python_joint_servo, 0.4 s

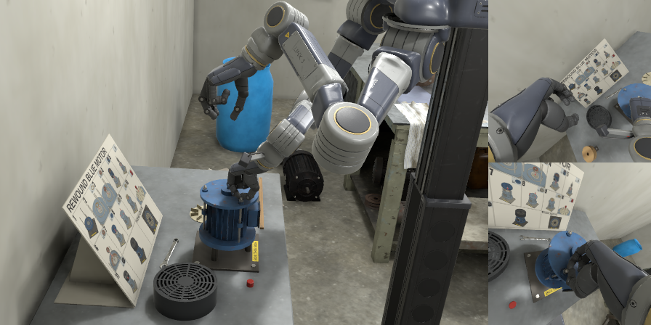R joints -20 29 -55 74 -11 -107 111, 394 40 192, 1 0 -100, 71 -71 0, 0, tips 13 43 106, 20 50 108, 7 45 63, -10 43 56, -22 42 51. L joints 54 74 -70 123 55 -92 48, 443 165 472, 2 1 -100, -98 17 -2, 26, tips 15 -27 124, 24 -67 125, 7 -67 125, -10 -40 66, -21 -39 59. Torso joints 818. Base. Camera 407 1308 898, -1 -90 -43, -100 -1 5
right.servo_j([-0.347, 0.512, -0.960, 1.295, -0.190, -1.865, 1.939])
right.gripper.move(0.000)
right.move_thumb(0.013, 0.043, 0.106)
right.move_index(0.020, 0.050, 0.108)
right.move_middle(0.007, 0.045, 0.063)
right.move_ring(-0.010, 0.043, 0.056)
right.move_little(-0.022, 0.042, 0.051)
left.servo_j([0.939, 1.288, -1.221, 2.150, 0.968, -1.599, 0.839])
left.gripper.move(0.026)
left.move_thumb(0.015, -0.027, 0.124)
left.move_index(0.024, -0.067, 0.125)
left.move_middle(0.007, -0.067, 0.125)
left.move_ring(-0.010, -0.040, 0.066)
left.move_little(-0.021, -0.039, 0.059)
torso.move(0.818)
base.move(0.000, 0.000, 0.000)

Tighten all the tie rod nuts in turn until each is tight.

right.servo_j([-0.349, 0.513, -0.959, 1.292, -0.189, -1.866, 1.940])
right.move_thumb(0.022, 0.066, 0.086)
right.move_index(0.026, 0.027, 0.086)
right.move_middle(0.007, 0.044, 0.065)
right.move_ring(-0.010, 0.043, 0.058)
right.move_little(-0.021, 0.041, 0.054)
left.servo_j([0.939, 1.288, -1.221, 2.151, 0.968, -1.600, 0.839])
base.move(0.000, 0.000, -0.001)
